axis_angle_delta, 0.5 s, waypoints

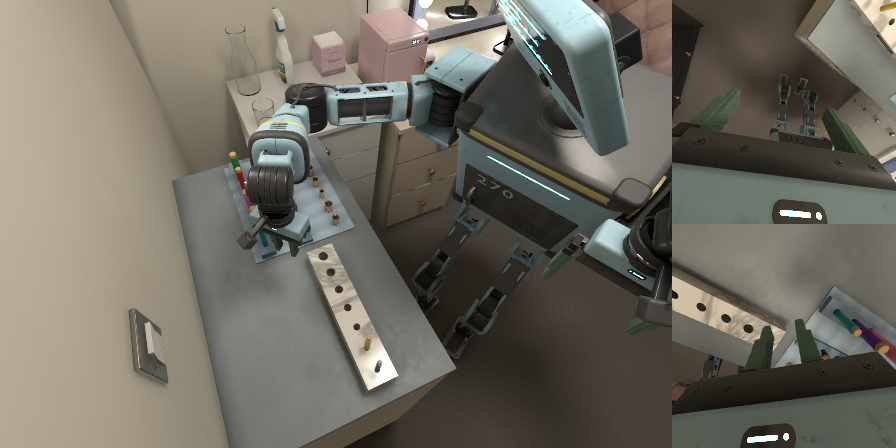R 544 -308 150, 0 0 -100, 34 -94 0, 30. L 362 180 343, 0 0 -100, 0 -100 0, 110. Base. Camera 758 58 818, -41 -40 -82, -69 73 -1

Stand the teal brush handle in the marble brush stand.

right position: -0.7 -11.9 -0.1; rotation: -0.98 0.18 -0.09 0.2
left position: 0.0 0.0 0.0
base: 0.0 0.0 0.0
